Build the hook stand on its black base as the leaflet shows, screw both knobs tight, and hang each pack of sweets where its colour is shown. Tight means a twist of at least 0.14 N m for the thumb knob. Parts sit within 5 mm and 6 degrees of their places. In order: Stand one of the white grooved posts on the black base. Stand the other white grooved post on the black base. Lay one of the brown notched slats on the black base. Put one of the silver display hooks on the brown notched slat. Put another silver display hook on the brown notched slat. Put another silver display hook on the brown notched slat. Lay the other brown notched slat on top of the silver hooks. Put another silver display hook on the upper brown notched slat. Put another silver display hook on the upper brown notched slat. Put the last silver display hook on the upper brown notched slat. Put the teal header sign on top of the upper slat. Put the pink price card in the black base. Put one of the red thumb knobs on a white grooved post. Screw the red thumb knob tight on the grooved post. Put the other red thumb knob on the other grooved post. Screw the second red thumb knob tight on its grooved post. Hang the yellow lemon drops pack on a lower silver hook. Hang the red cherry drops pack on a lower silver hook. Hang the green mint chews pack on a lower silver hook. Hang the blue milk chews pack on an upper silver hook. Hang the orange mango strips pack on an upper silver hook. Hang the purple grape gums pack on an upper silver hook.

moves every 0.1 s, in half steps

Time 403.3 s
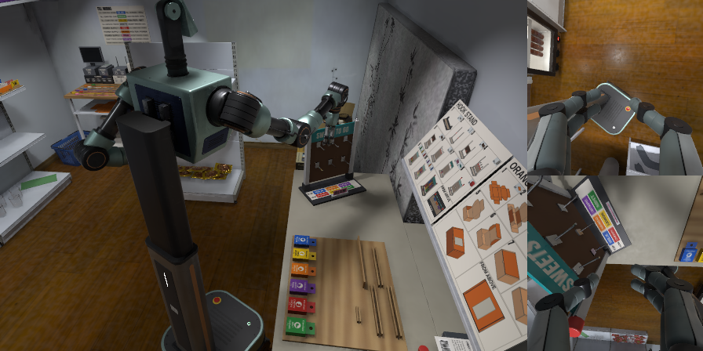C533 R569684602487599509490508401044t500469645i512530647m488530646e525641539 L374728567468593482510522597039t500529646i512472646m488472647e339649523

R531554416494502508500
R532542423
R532530436496498498500
R528518453496498495500
R520508470499498496500
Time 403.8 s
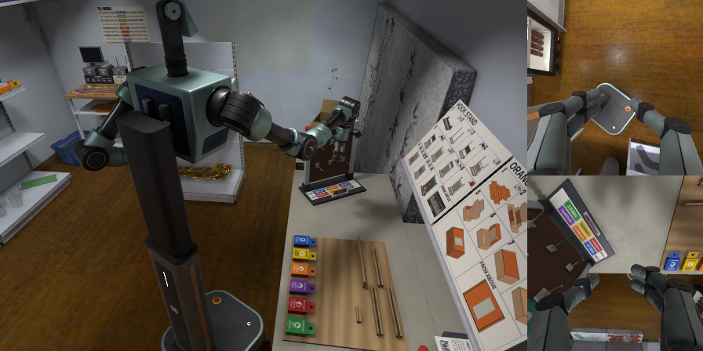C533 R577693586486599505490504401044t500469645i512530647m488530646e530648527 L374728566468593482510522597039t500529646i512472646m488472647e339649523

R510502484
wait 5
R497498500
hold
hold
hold
B498499500
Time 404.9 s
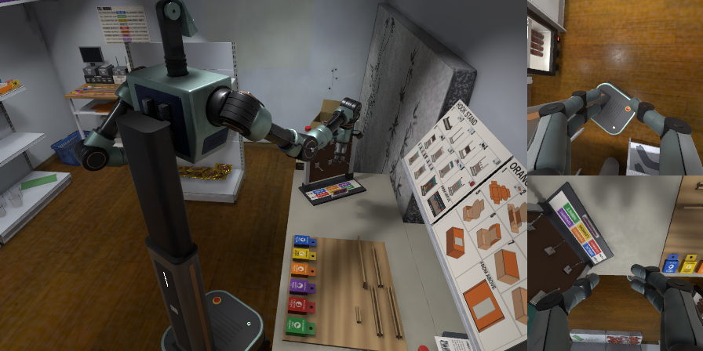C533 R578693585487599506491504401044t500469645i512530647m488530646e530648526 L374728567468593482510522597039t500529646i512472646m488472647e339649523

B492494500
B484487500
R498496491 B476480500
B468475500
B460469501
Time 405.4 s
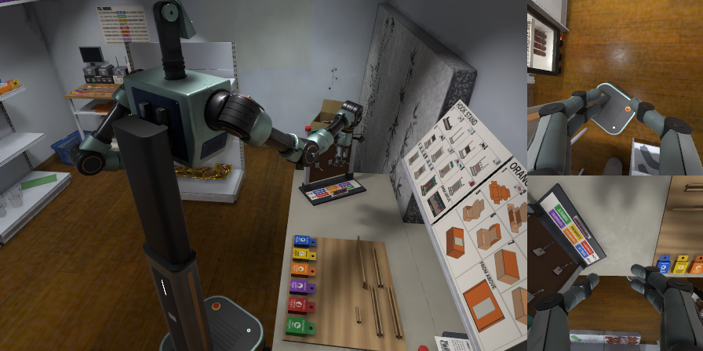C533 R578693573487599505491504400044t500469645i512530647m488530646e530649513 L374728555468593482510522597039t500529646i512472646m488472647e339649510

B455464501
B450460500
B447458500
B447459500
B446457501
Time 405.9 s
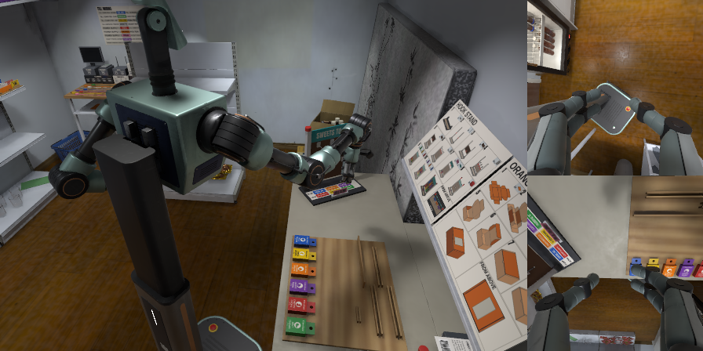C533 R578693539487599506491504400044t500469645i512530647m488530646e530649480 L374728521468593482510522597039t500529646i512472646m488472647e339649477

B448459501
B449459500
B453463500
B458467500
B465473500
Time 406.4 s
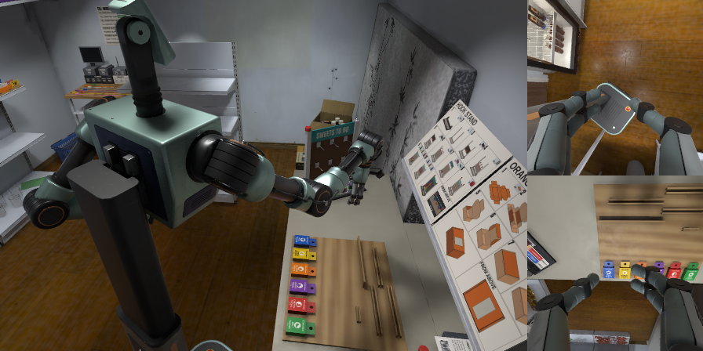C533 R578693506487599506491505400044t500469645i512530647m488530646e530648447 L374727487468593483510522597039t500529646i512472646m488472647e339649444

B472478500
B480485501
B488491501
hold
hold
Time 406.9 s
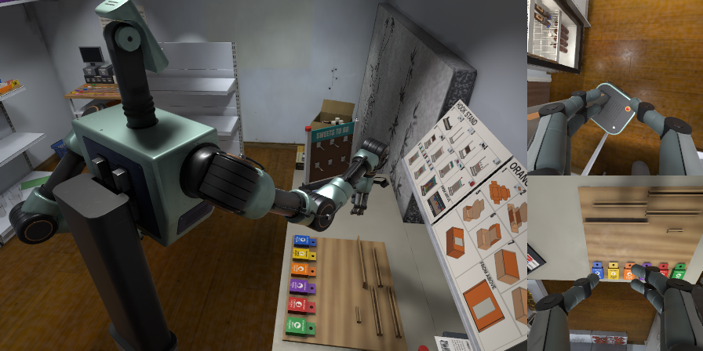C533 R577693494487599506491505400044t500469645i512530647m488530646e530648436 L374728475468593483510521597039t500529646i512472646m488472647e339649432

hold
hold
hold
hold
R499500496 L499500496
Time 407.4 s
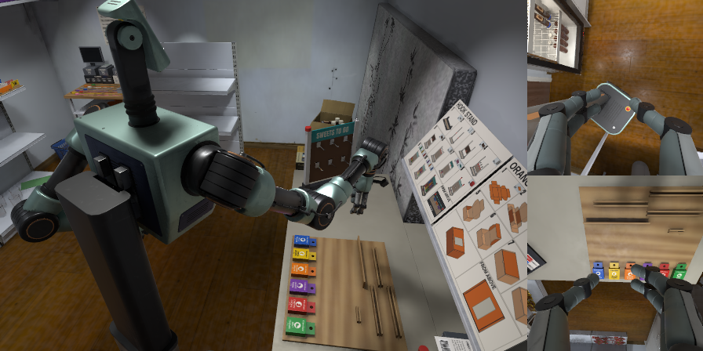C533 R577693495487599505491504400044t500469645i512530647m488530646e530648436 L374728476468593482510522597039t500529646i512472646m488472647e339649432

R499506498e501506502 L500508500e501510502
R498516501e501518502 L498518501e500522503
R498528501e500532500 L498530501e498532501
R497538500e500540500 L499538498e500540500
R497546497e500544500 L499546498e503544500
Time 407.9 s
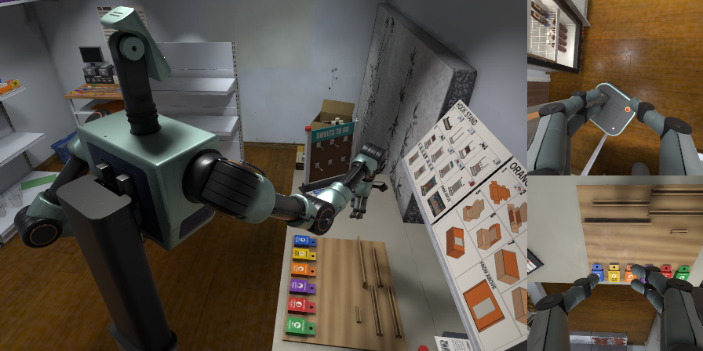C533 R577699495487599505491504400044t500469645i512530647m488530646e530654436 L374734476468593482510522597039t500529646i512472646m488472647e339655432

R497552497e500544500 L497554497e504548499
R499546498e500542500 L499548498e503546500
R499542498e500542500 L500544500e503544500
R499538498e500540500 L500540500e500542500
R499540498e500540500 L499540498e500542500
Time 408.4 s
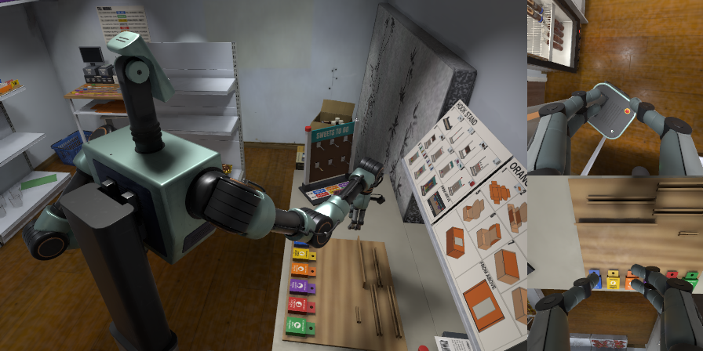C533 R577712495487599505491504400044t500469645i512530647m488530646e530666436 L374747476468593482510522597039t500529646i512472646m488472647e340667432

R499536498e501540502 L497536497e500540500
R499540498e501542502 L497540497e500542500
R499540498e500542500 L499542498e500544500
R499542498e500542500 L500544500e501546502
R499540498e500542500 L500542500e501544502
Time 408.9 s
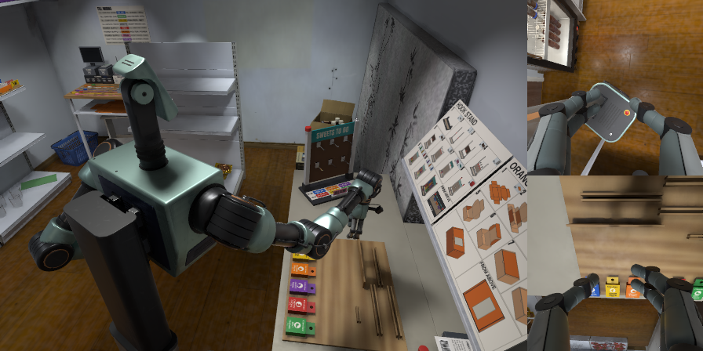C533 R577723495487599505491504400044t500469645i512530647m488530646e530677436 L374758476468593482510522597039t500529646i512472646m488472647e340678432

R499540498e500542500 L499542498e500544500
R499538498e501542502 L499540498e500542500
R499538498e500542500 L499540498e500542500
R499538498e500542500 L499540498e500542500
R499540498e500542500 L499542498e500542500
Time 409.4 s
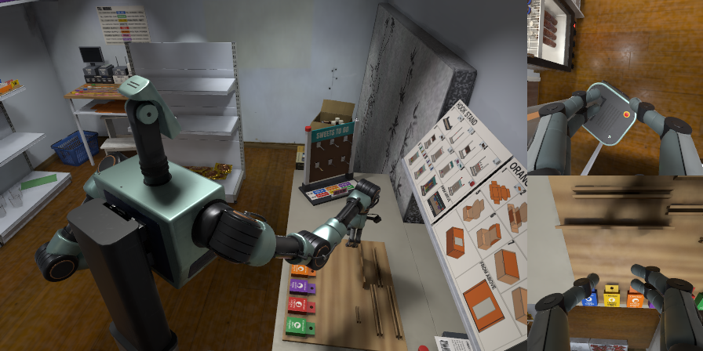C533 R577734495487599506491504400044t500469645i512530647m488530646e530688436 L374769476468593482510522597039t500529646i512472646m488472647e340690432

R499542498e500542500 L499542498e500544500
R499536498e501542502 L499536498e498542501
R499524498e501538502 L499526498e494538502
R499512498e501524502 L499514498e496524501
hold
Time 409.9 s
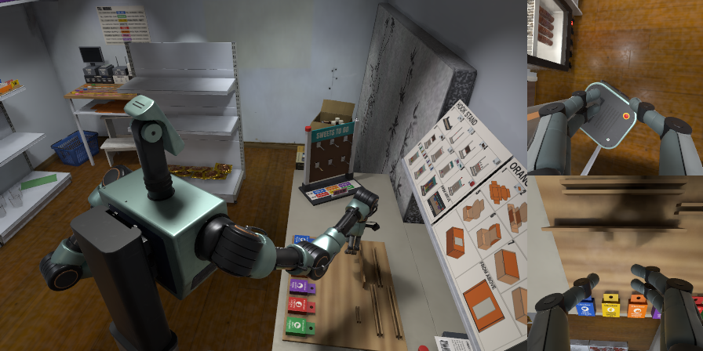C533 R577743495487599505491504400044t500469645i512530647m488530646e530699436 L374778476468593482510522597039t500529646i512472646m488472647e339699432

hold
R508502488500502497500
R522506473501502492500
R538510452500504487500
R549512435500506484500
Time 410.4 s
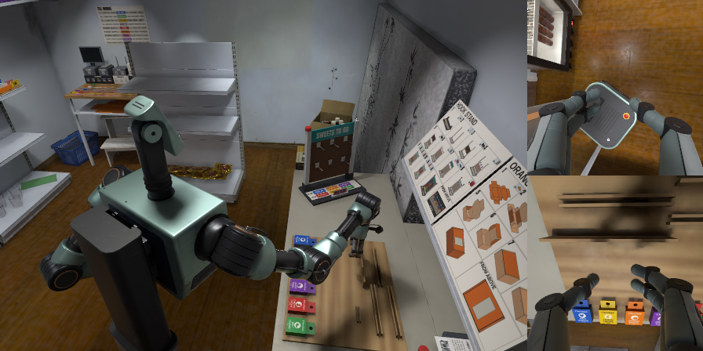C533 R582744490492600506490505401044t500469645i512530647m488530646e531700432 L374778476468593482510522597039t500529646i512472646m488472647e339699432

R558514417497508481500
R559516408496508480500
R555518404494506481500
R551520399493506482500
R546520396490506485500
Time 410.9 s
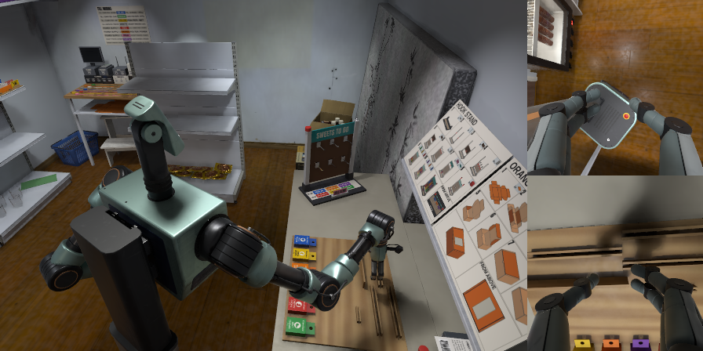C533 R598749465509600501484503401044t500469645i512530647m488530646e535706412 L374778476468593482510522597039t500529646i512472646m488472647e339699432

R540520396490504488500
R535520392489504491500
R531520390489504493500
R526520392488504495500
R522520390489502499500
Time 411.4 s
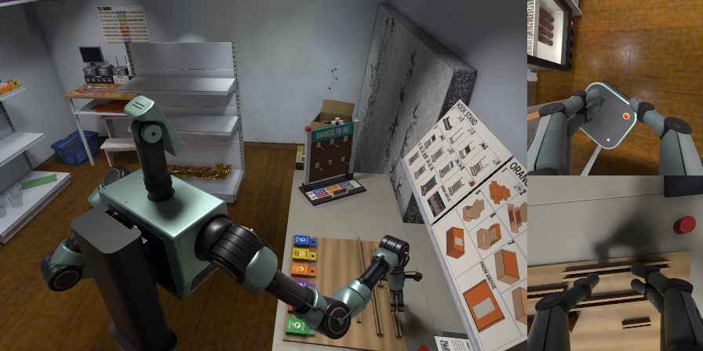C533 R607755437517598491480494402044t500469645i512530647m488530646e537705391 L374778476468593482510522597039t500529646i512472646m488472647e339699432

R516522389491502502500
R514522389494502505500
R505524391500500513500
R497522406507498518500
R490518435515498518500
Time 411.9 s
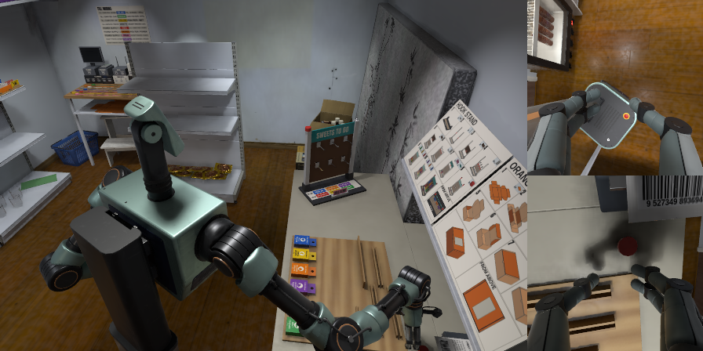C533 R610762409509599489481491402044t500469645i512530647m488530646e539696370 L374778476468593482510522597039t500529646i512472646m488472647e339700432

R487514463521498519500 L498500501
R490506488516498513500
hold
R496498501503500500500
hold
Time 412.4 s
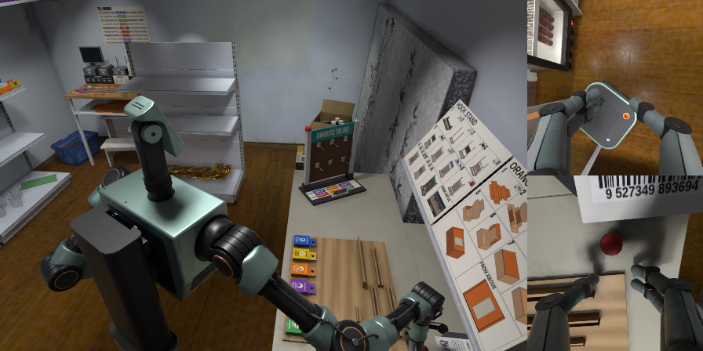C533 R608764404500600500483500402044t500469645i512530647m488530646e540692365 L374778476468593482510522597039t500529646i512472646m488472647e339700432

hold
hold
hold
hold
R500498503
hold
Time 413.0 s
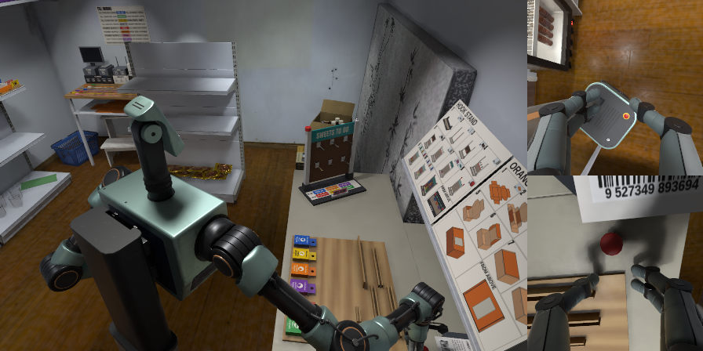C533 R608764404500600500482500402044t500469645i512530647m488530646e540691365 L374778476468593482510522597039t500529646i512472646m488472647e339700432

hold
hold
R513496500500494500500
R530498498500490500500
R546500498500484500500
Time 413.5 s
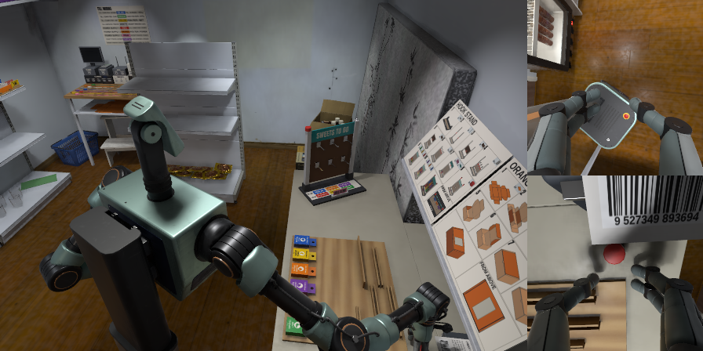C533 R612764404500600500487500401044t500469645i512530647m488530646e541692368 L374778476468593482510522597039t500529646i512472646m488472647e339700432

R550502497499482498500
R538508499499486498500
R520514499499492498500
R506510498
hold
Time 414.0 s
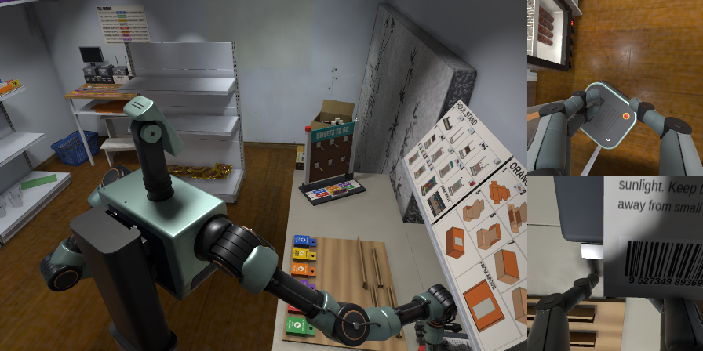C533 R619766404500600500496500400044t500469645i512530647m488530646e545693379 L374778476468593482510522597039t500529646i512472646m488472647e339700432

hold
hold
Rt500504500i500496500m500496500
Rt500512500i500488500m500488500
Ri500488500
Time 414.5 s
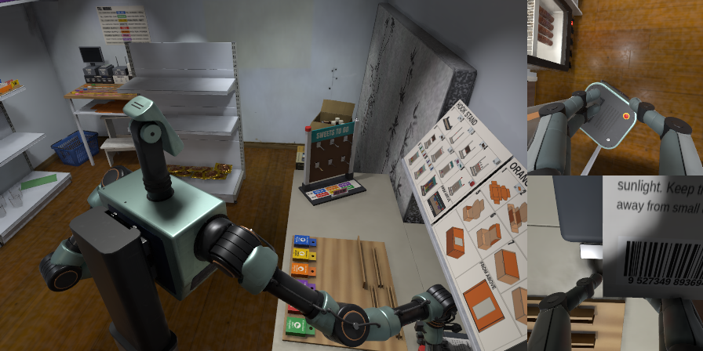C533 R619766403501600499496499400031t500475645i512524647m488524647e544693379 L374778476468593482510522597039t500529646i512472646m488472647e339700432

Ri500492500m500493500
Rt500506499i500495499m500495499
Rt500511496i500491497m500492497
Rt500515494i500487496m500489496
hold
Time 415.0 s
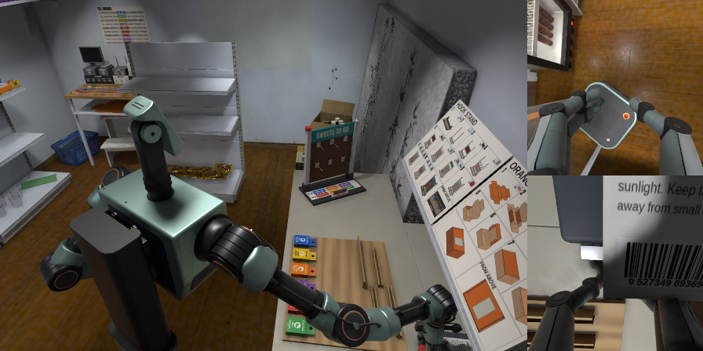C533 R619766403501600500496500400020t500481645i512519646m488518646e545693379 L374778476468593482510522597039t500529646i512472646m488472647e339700432

Rt500514495i500487496m500490497
R502492499m500490497
R500486500
R502482499
R499484498
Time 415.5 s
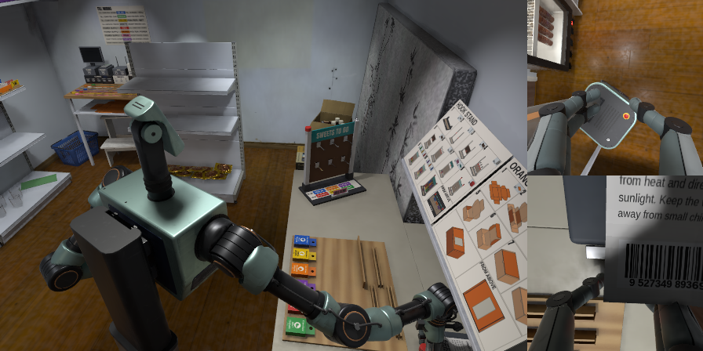C533 R620764403501600499496500400020t500481645i512519646m488517646e545693379 L374778476468593482510522597039t500529646i512472646m488472647e339700432

R499488498
R497494500t500510496i500491497m500494498
hold
hold
R494498515502488499500t500510497
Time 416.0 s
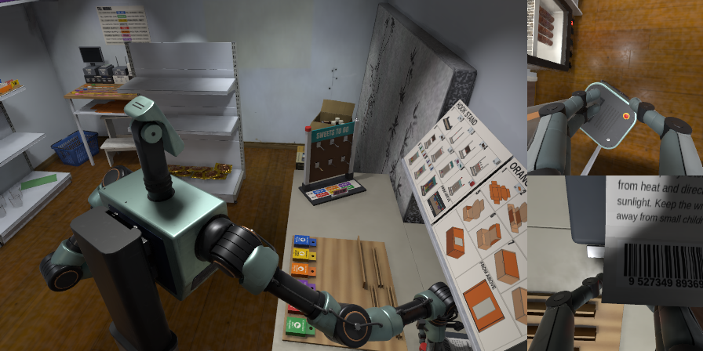C533 R619764404500600500497500400020t500481645i512519646m488517646e545692378 L374778476468593482510522597039t500529646i512472646m488472647e339700432

R490500532502476496500
R487500550500460494500
R484500561499446493500
R481494561497432490500
R480492551494426490500
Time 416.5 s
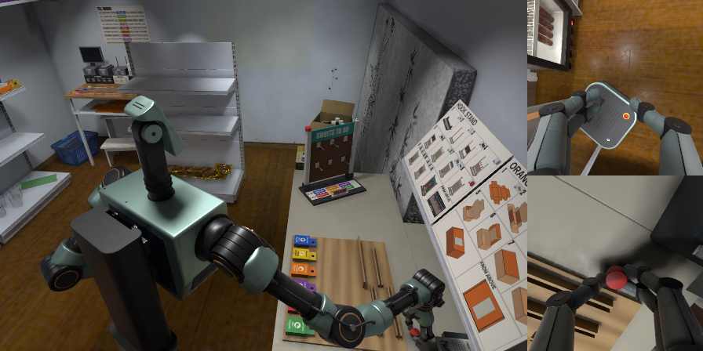C533 R616764417507600500543497410020t500481645i512519646m488517646e542697381 L374778476468593482510522597039t500529646i512472646m488472647e339700432

R483486535491424489500t500512496i500490497m500493498
R485484523488424492500t500513495i500488496m500492498
R491480508482424494500t500515494i500487496m500490497
R494476500479426494500
R496472493479426497500
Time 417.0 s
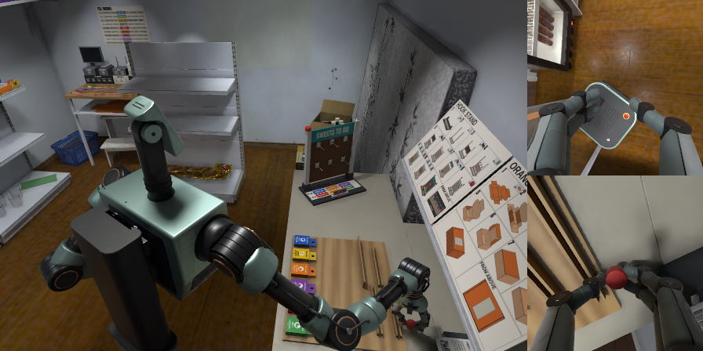C533 R614759421515599493590483460020t500481645i512519646m488517646e540699380 L374778476468593482510522597039t500529646i512472646m488472647e339700432

R500470487476424499500t500509496i500490497m500494498
R504466489477426501500t500511496m500493498
R505464496479426502500t500513495i500488496m500492497
R505460509480424504500t500515494i500487495m500490497
R505458522483424504500
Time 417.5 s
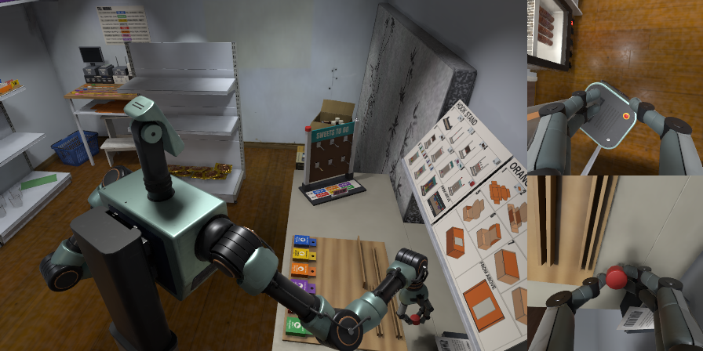C533 R616750420521597486594484530020t500481645i512519646m488517646e541698379 L374778476468593482510522597039t500529646i512472646m488472647e339700432

R504454541488424505500
R501452560497424505500
R497448581503426503500
R495446596508430501500
R490446603513438500500t500512495i500489496m500492497
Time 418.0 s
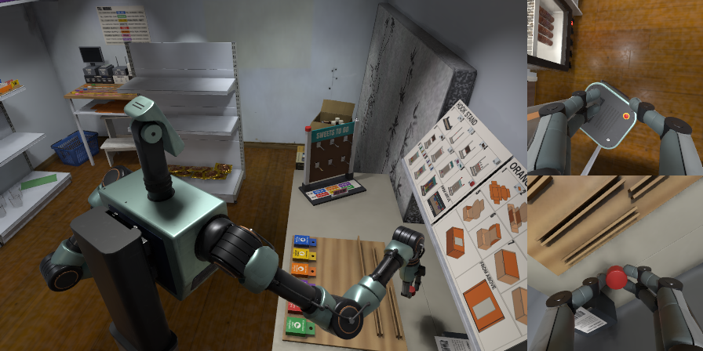C533 R616737441523597502555485582020t500481645i512519646m488517646e543698388 L374778476468593482510522597039t500529646i512472646m488472647e339700432

R488444604516444497500t500510496i500490497m500494498
R486444601516450494500t500510497i500491497
R485442599518454493500
R480438601521458490500
R478436597521460490500
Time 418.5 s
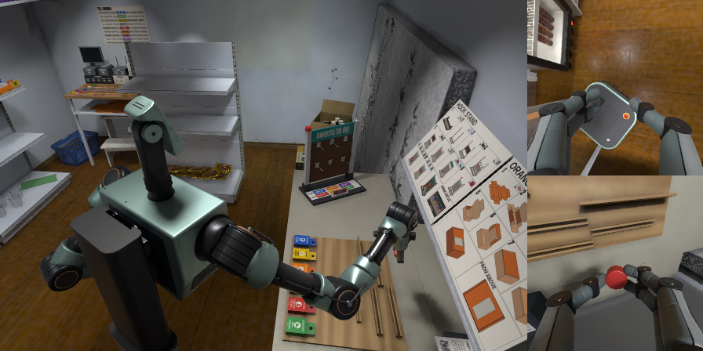C533 R612722468523593528515469594020t500481645i512519646m488517646e544697401 L374778476468593482510522597039t500529646i512472646m488472647e339700432

R475432594521462490500
R474430590521466490500
R473428589521468488500
R470428585521470488500
R470430575519472489500
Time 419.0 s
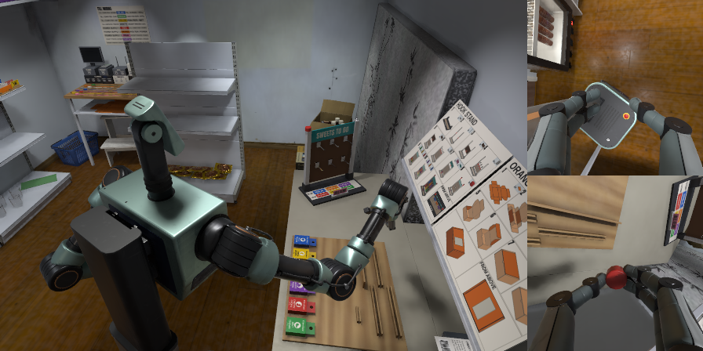C533 R606704493520584550483452586020t500481645i512519646m488517646e544694414 L374778476468593482510522597039t500529646i512472646m488472647e339700432

R474440562518476490500
R478452545514482491500
R485468529509490495500
R492482512
R497492503503498500500
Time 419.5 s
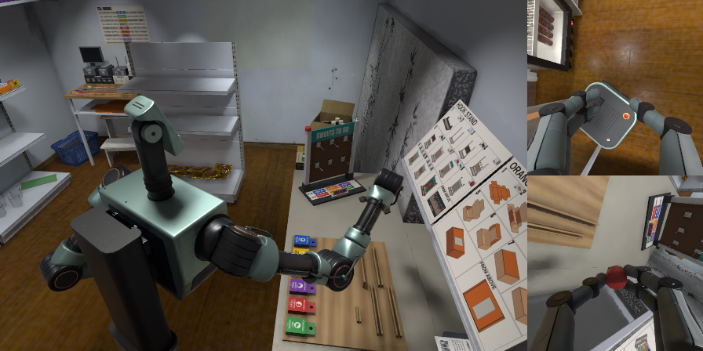C533 R602695502518578559471446579020t500481645i512519646m488517646e544692420 L374778476468593482510522597039t500529646i512472646m488472647e339700432

hold
hold
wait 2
R497498497
hold
hold
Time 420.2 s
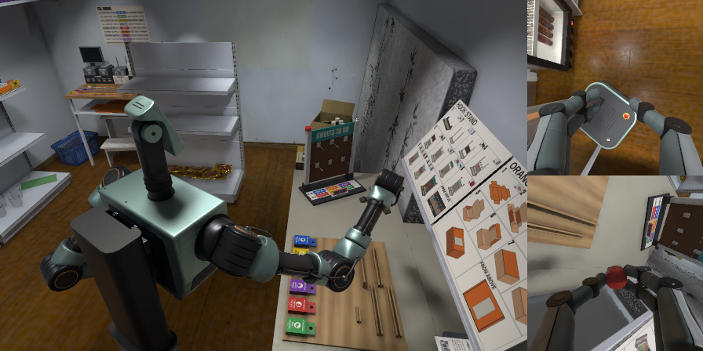C533 R602695502517578560471446579020t500481645i512519646m488517646e544692420 L374778476468593482510522597039t500529646i512472646m488472647e339700432

hold
R499496498499500498500 L499498498
R499488498e498488501 L499490498e500490500
R497476500e498476501 L497478500e501478502
R497464500e500466500 L497468500e501466502
R496456498e500458500 L499458498e500460500
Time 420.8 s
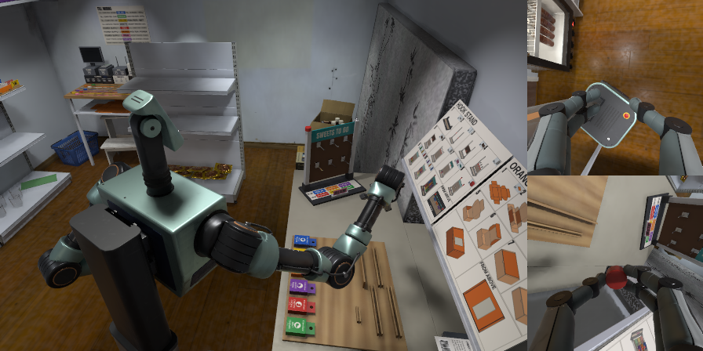C533 R602691502518578559471447579020t500481645i512519646m488517646e544688420 L374773476468593482510522597039t500529646i512472646m488472647e339695432

R497448497e501454502 L499448498e498456501
R499444498e503452503 L499446498e496454501
R499446498e503452503 L497450500e497456503
R497452500e501454502 L497454500e498456501
R497458500e500458500 L499458498e501458502
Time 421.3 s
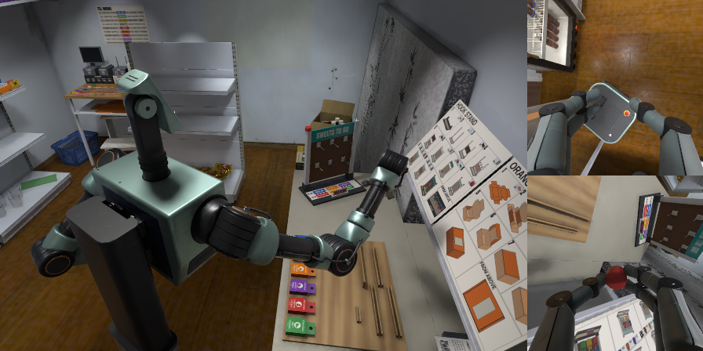C533 R602678502518578559471447579020t500481645i512519646m488517646e544675421 L374760476468593482510522597039t500529646i512472646m488472647e338683432

R499456498e500458500 L499456498e502458499
R499452498e500456500 L499454498e500458500
R497456497e500458500 L499458498e500460500
R496460498e500460500 L499462498e503460500
R497458500e500458500 L497460500e503460500
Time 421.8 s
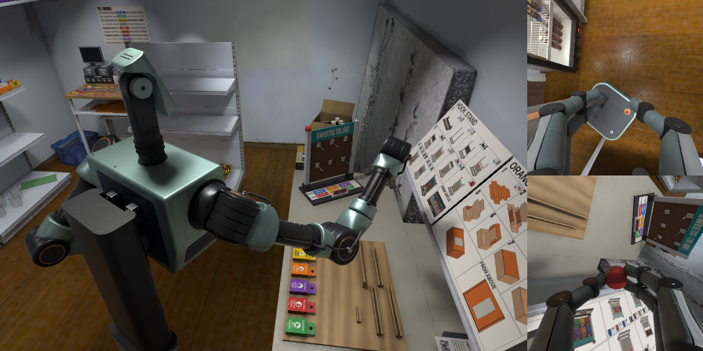C533 R602667502518578559471447579020t500481645i512519646m488517646e544665420 L374749476468593482510522597039t500529646i512472646m488472647e338672432

R499456498e500456500 L497458500e501458502
R499452498e500454500 L497454500e498456501
R497454497e500456500 L499456498e500458500
R496456498e500458500 L499458498e502460499
R497456500e500458500 L499458498e502460499
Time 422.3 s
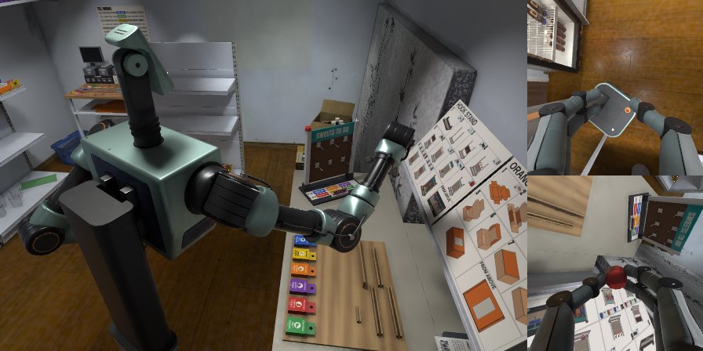C533 R602655502518578559471447579020t500481645i512519646m488517646e544653420 L374738476468593482510522597039t500529646i512472646m488472647e338660432

R497454500e501456502 L499456498e500458500
R499456498e500458500 L499458498e501460502
R499462498e499460498 L497464500e503462500
R497474497e497470497 L497476500e506468500
R496486498e497484497 Le504482499
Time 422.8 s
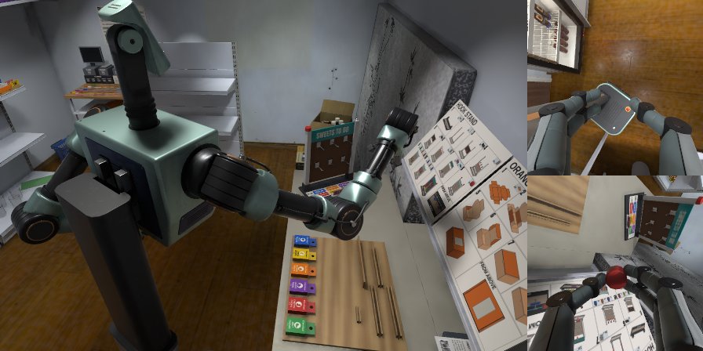C533 R602646502518578559471447579020t500481645i512519646m488517646e544643420 L374728476468593482510522597039t500529646i512472646m488472647e339650432

hold
L499498498
hold
hold
hold
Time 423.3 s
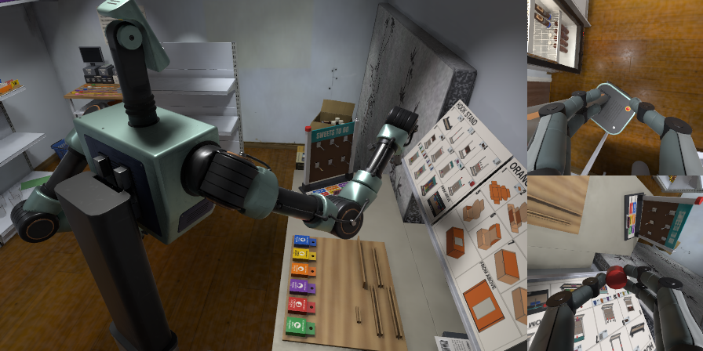C533 R602645502518578559471447579020t500481645i512519646m488517646e544642420 L374728476468593482510522597039t500529646i512472646m488472647e339649432

B502501500
B506504500
B512508500
B518512500
B524517500
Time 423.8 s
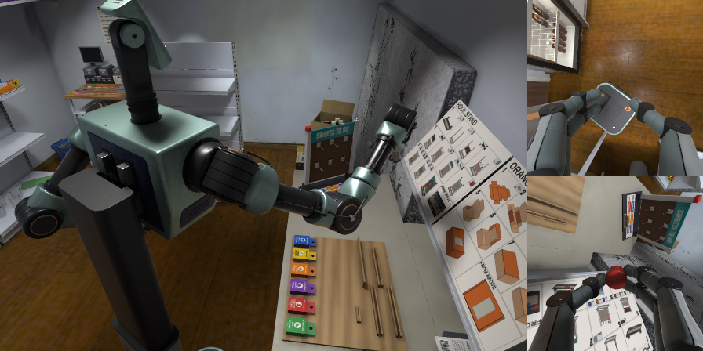C533 R602645507518578560471446579020t500481645i512519646m488517646e544642425 L374727482468593483510521597039t500529646i512472646m488472647e340649437

B529521500
B535524500
B540527500
B544530500
B548533500
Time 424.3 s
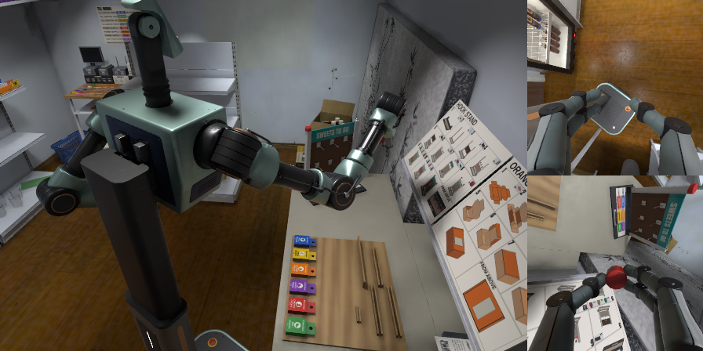C533 R604645533518578560471446579020t500481645i512519646m488517646e545642449 L376727507468593482510522597039t500529646i512472646m488472647e341649461

B550534500
B555537500
B557539500
B559541500
B561542500
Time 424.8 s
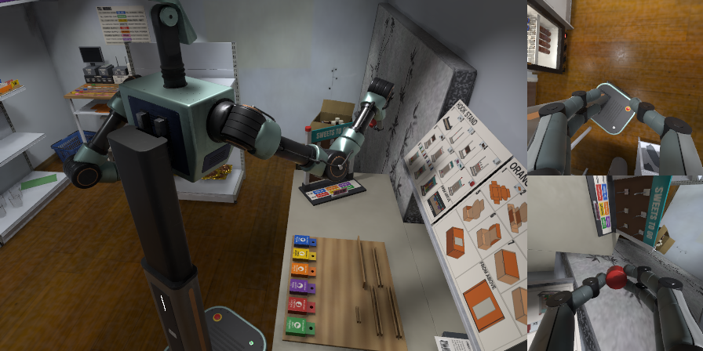C533 R606645569518578559471447579020t500481645i512519646m488517646e548642484 L378728543468593482510522597039t500529646i512472646m488472647e343649496

R497498503 B560541500
B562542500
B561542500
B561541500
B558539500
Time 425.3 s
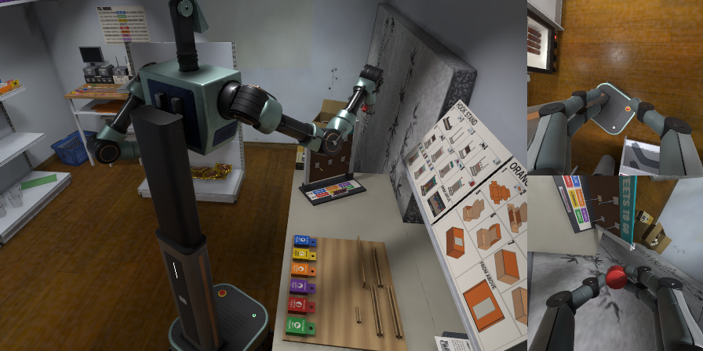C533 R609645608518578559471447579020t500481645i512519646m488517646e550642522 L381728582468593482510522597039t500529646i512472646m488472647e346649534

B557539500
B553537500
B550534500
B547531500
L499498496 B543529500
